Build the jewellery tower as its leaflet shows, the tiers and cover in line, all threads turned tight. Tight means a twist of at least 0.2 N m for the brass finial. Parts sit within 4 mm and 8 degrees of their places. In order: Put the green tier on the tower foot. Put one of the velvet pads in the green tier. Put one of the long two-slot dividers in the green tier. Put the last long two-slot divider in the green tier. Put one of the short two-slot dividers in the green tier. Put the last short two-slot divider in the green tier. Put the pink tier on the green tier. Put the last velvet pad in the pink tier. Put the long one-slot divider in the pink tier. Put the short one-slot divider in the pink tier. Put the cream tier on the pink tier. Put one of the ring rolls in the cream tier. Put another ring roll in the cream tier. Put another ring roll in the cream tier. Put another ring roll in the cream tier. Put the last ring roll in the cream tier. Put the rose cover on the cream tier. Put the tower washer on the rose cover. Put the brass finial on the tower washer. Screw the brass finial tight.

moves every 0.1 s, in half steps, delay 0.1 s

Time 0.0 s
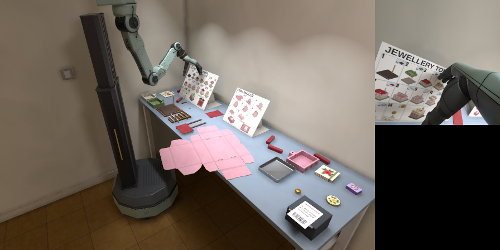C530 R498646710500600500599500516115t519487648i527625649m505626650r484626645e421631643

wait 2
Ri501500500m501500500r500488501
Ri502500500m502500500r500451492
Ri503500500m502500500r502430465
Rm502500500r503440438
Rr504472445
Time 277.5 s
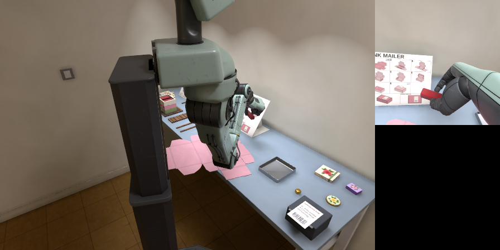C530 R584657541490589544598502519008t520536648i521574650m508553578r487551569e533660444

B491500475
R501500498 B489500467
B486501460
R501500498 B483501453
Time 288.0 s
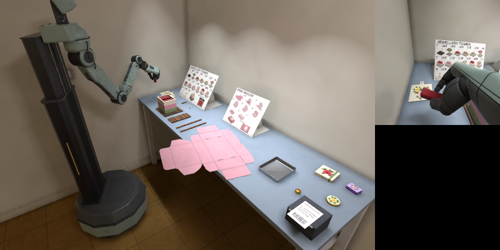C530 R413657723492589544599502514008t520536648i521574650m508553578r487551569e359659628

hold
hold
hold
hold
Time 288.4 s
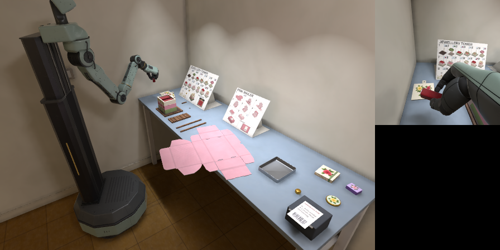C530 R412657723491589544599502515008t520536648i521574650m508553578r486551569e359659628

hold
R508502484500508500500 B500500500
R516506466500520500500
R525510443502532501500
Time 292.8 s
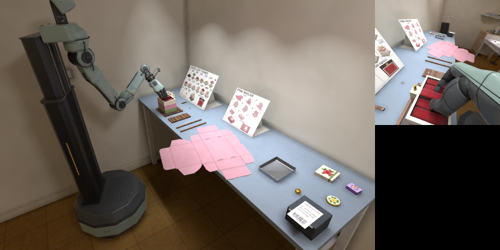C530 R443676661533592522545506411011t519533649i521574649m508553578r487551569e362665614

Rt501498500i499507501
Ri499506501
Rt500501500
Ri499505501
hold
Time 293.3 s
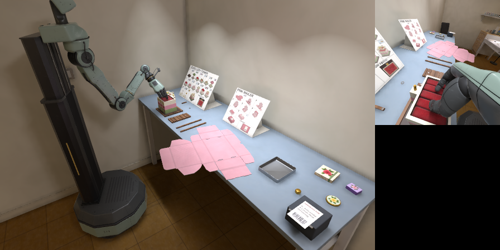C530 R443676661533592522545505411015t520531648i521579649m508553578r486551569e362665614

hold
Ri499504501
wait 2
R501496498499492502500
R501486498499482502500
R503478499497476501500m500500501r500500501
R502476501497472501500i500499500m500498504r500498505
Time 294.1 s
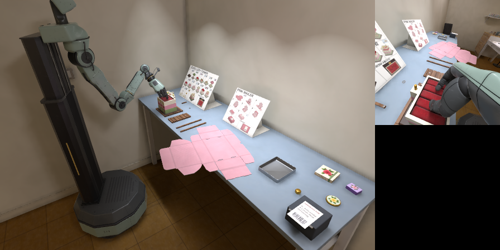C530 R443675661531592524551505414017t520531648i520582650m508553578r486551569e362666613

R500480500497468501500m500497505r500499506
R501484498496468503500t499499501m500500508r500499507
R504486497496468503500r500499505
R503486499497468501500r500499504
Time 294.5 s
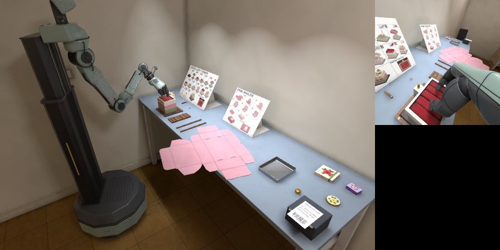C530 R443670661523593528569504428016t520531648i520582650m508551584r487549575e361667610

R503486499497468501500m499500503
R503486499496470503500m499500502
R502488501498474504500
R502490501499478502500
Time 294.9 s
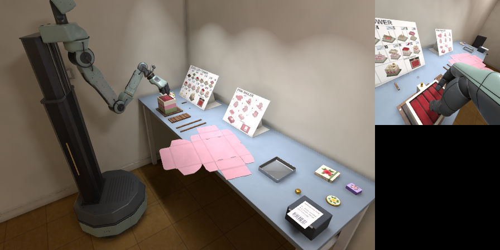C530 R443667661515594530585504447017t519530649i520582650m508552589r487548579e362668607

R501494498500486500500
hold
hold
hold
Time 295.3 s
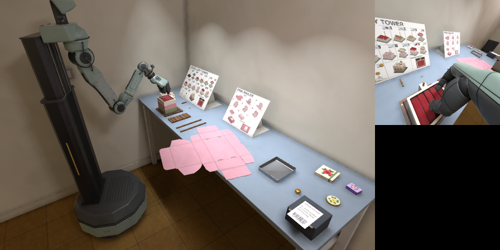C530 R443666661510595531590504456017t519530649i520582650m508552589r487548579e362668606

Ri500501500
Rt500494501i499509501
Rt500479502i499524502
Rt500466500i499531500
Rt501468498i501529497
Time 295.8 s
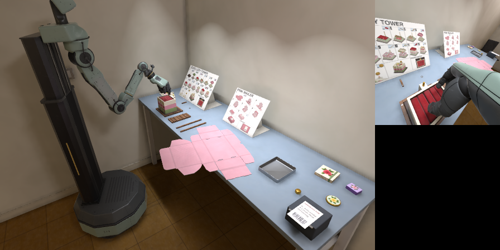C530 R443666661511594531590504456048t519511651i519604652m508552589r487548579e362668606

Rt500476496i500521496
hold
R500498500t500494499i500505499
hold
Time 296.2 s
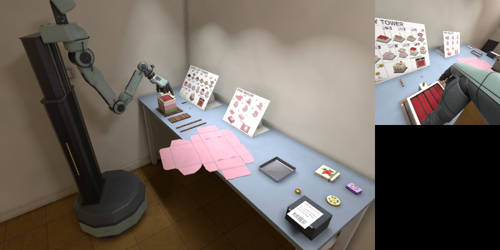C530 R443666661510595531590504456081t519488647i519625648m507552589r487548579e362668606

hold
R504500486497488501500t500508501i500498501
R509502471493474501500t500511501i500494501
R514502456491462500500t500512501i500491502
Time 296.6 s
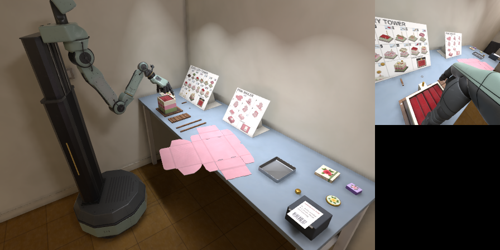C530 R444666658507595529594504465074t520494649i520622649m507552589r487548579e363668604

R515502450491454500500t500510500i500490501
R514502456493462501500t500510500i500490500
R509502471495474502500t500510500i500490500
R504500486t500509497i500490500
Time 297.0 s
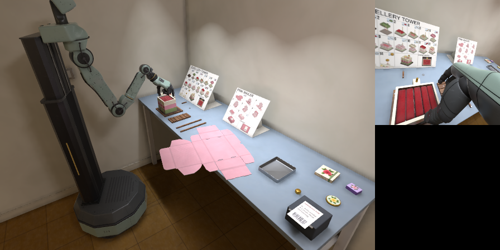C530 R447667649499597525599503490057t520505649i520610650m507552589r487548579e364669598

R500500496500496500500t500510490i500490495
Rt501511484i500489489
Rt501508484i501490484
Rt502506489i502491485
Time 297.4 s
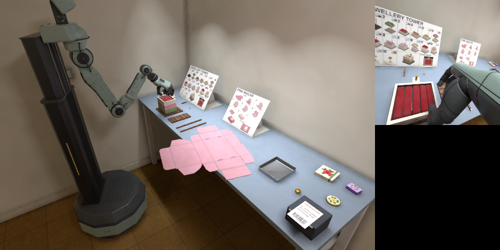C530 R447667648498597524600503494035t521520636i520595642m507552589r487548579e364669597

Rt501507495i502492491
Rt501504498i500501502 B501500500
Rt501506499i500500502m500500497r500500498 B508500500
Rt500498500i500498499m500500501r500500501 B518500500
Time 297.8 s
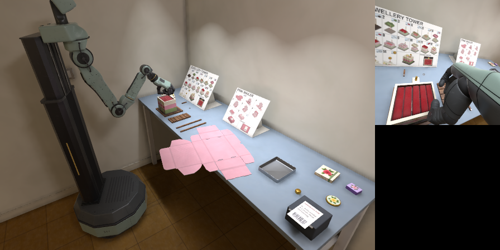C530 R447667648498597525600503494025t522526629i522589634m507552589r487548579e364669597

Rt500499500i501498496m500500501r500500501 B528500500
R508504502t500501500i501499497 B537500501
Ri500497499 B545500502
Rt500501500m500500499r500500499 B551500502
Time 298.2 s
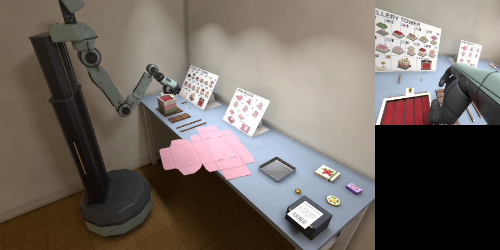C530 R461667650498597525600503494023t522527629i523587630m507552589r487548580e376669598

Ri500500501m500501500r500501500 B555500501
Ri500500501r500500501 B558500500
Rt500502499i500498499m500500499r500500499 B558500500
Rt500499500i500499500m501500500r500499500 B557500500
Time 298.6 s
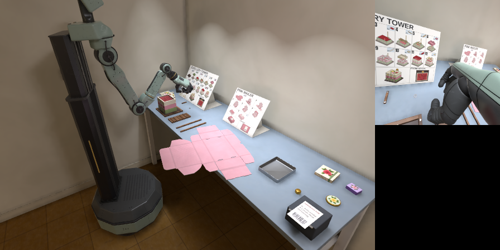C530 R485667654498597525600503494022t522527629i522585631m507553589r487549580e399669602

Rt500501500 B554500500
Rm500500501r500500501 B549500500
B541500500
B533500500
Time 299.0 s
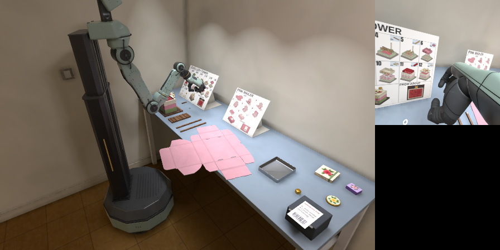C530 R510667657498597524600504494020t522529628i522584631m508553589r487548580e427669606

B524500500
B514500500
hold
hold
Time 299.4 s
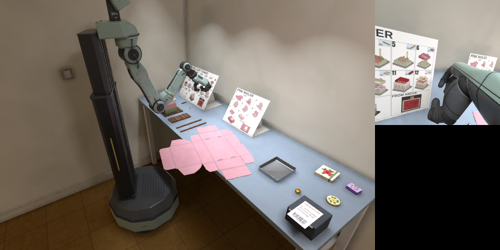C530 R517667658498597524600504494020t522529628i522584631m508553590r487548580e434669607

hold
hold
hold
hold
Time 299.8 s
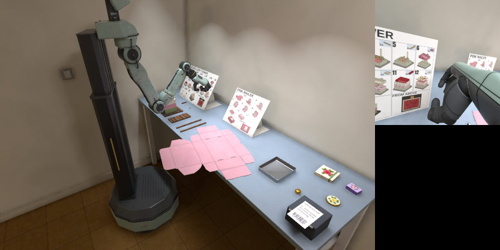C530 R516667658498597525600503494020t522529628i522584631m508553590r487548580e434669607

hold
R492492516500492500500
R487484536498482499500
R481476559496472498500
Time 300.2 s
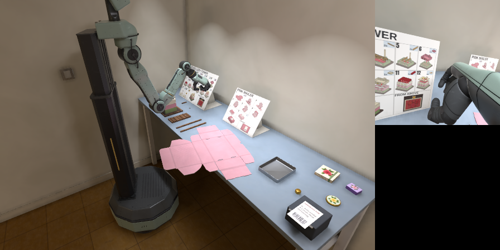C530 R515665660497597524600503499020t522529628i522584631m508553590r487548580e434669607

R472470578496464498500
R466462590496458498500
R465460592497456496500
R464464594497456496500
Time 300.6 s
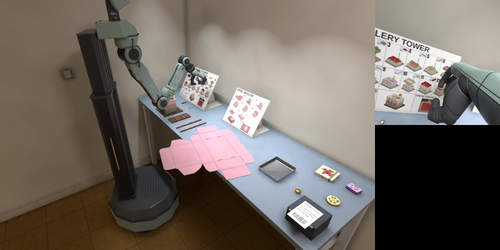C530 R509658678493598520596502526020t522529628i522584631m508553590r487548580e439666615

R462470595496454498500
R459476596496452498500
R455484594497450496500
R451494594498448495500
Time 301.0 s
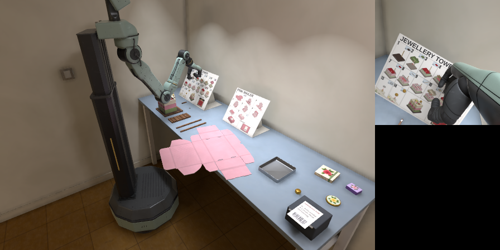C530 R500653698489599512581501558020t522529628i522584631m508553590r487548580e443660626

R447504592500448496500
R445516589500448496500
R444526584500448496500
R443536579500448496500
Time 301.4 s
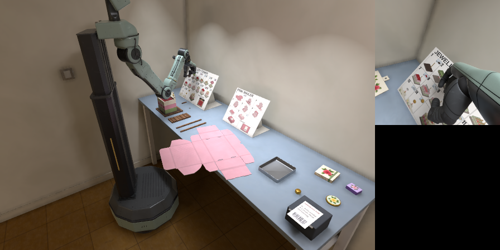C530 R488654718490599506552500586020t522529628i522584631m508553590r487548580e443656635

R440544575502448496500
R439554568502450496500
R440562562503454495500
R439566558503456495500
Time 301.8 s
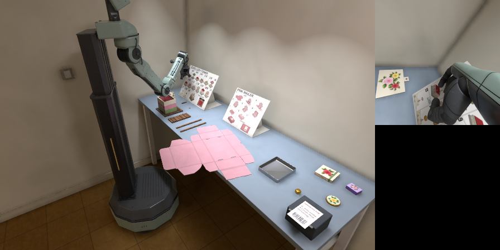C530 R475665734492600501515500599020t522529628i522584631m508553590r487548580e441653641

R439570553503456495500
R440572551504456495500
R442572552504456497500
R442572552502456496500
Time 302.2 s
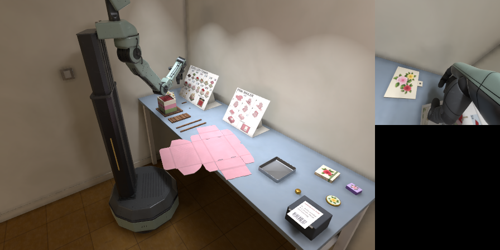C530 R462680746496600500481500598020t522529628i522584631m508553590r487548580e437652645

R442570552503458495500
R446566548503462495500
R452560541504464497500
R467548527503476499500
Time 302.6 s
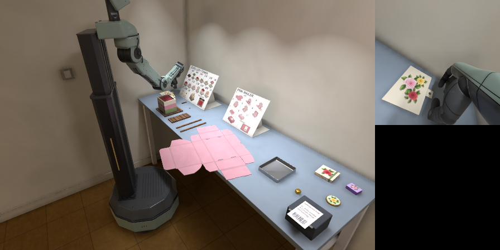C530 R450695757499600499452501588020t522529628i522584631m508553590r487548580e435645654

R486538511503488499500
R496524503
hold
hold
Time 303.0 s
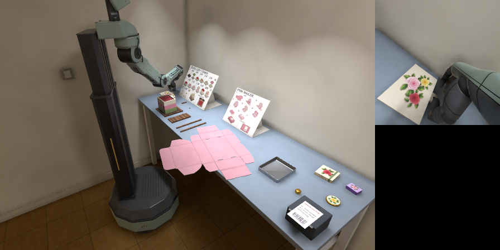C530 R447702760500600500444500583020t522529628i522584631m508553590r487548580e435641659

hold
hold
R504510500
R507520499
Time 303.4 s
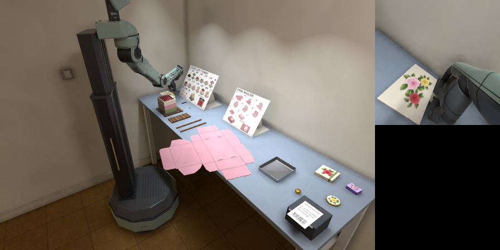C530 R447703760500600500444500583020t522529628i522584631m508553590r487548580e435641659

R507526499
R503526499
R500522500
R500514500
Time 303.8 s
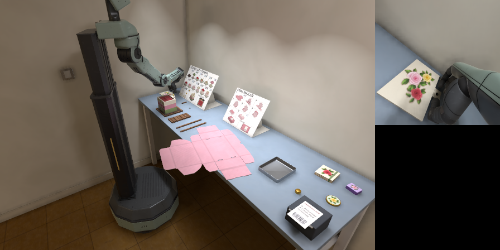C530 R448708760500600500444500583020t522529628i522584631m508553590r487548580e436640659

R500506500
hold
Rt500501500i500498500
Rt500505500i501495500
hold
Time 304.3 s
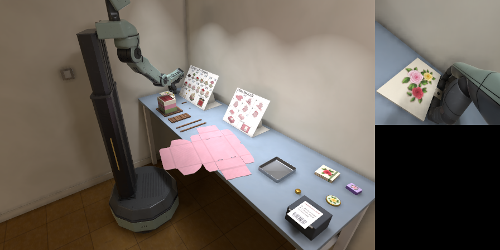C530 R448709760500600500444500583019t522529628i523583631m508553590r487548580e436640659

Ri501495500
Ri500495500
Rt500501500i500495500
Rt500502500i500495500
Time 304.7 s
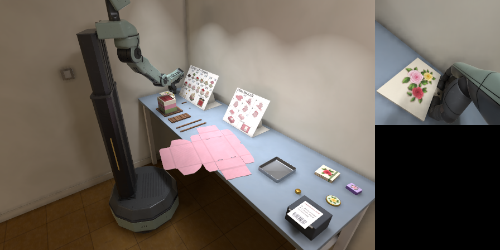C530 R448709760500600500444500583012t522534628i523577631m508553590r487548580e436640659

Rt500499500i500499499
Rt501503499i501496498m500500498r500500497
Rt501506497i502493496m500500496r500500496
R501498498t501508497
R499490497t500509497i501491497m500500496r500500496
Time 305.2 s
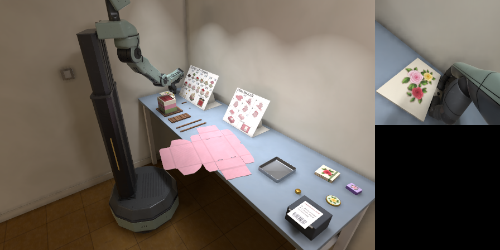C530 R448709760500600500444500583010t523535628i524575630m508553588r487548578e436640659

R496476498m500500496
R491460496m500500496r500500497
R488446492m500500496r500501497
R482442487
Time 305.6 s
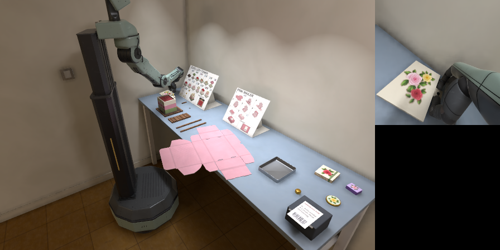C530 R447704760500600500444500583009t522535629i524575631m508553582r487548574e435642658

R475442484498500499500m500500496r500501497
R471444482
R472444480m500501497r500501497
R474444481
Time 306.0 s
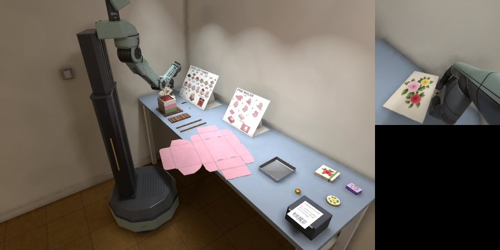C530 R441690756501600500444500583009t522535629i524575631m508553578r487550570e431647654

R475446484
R481456489m500501499r500501499
R488470492
R495484497
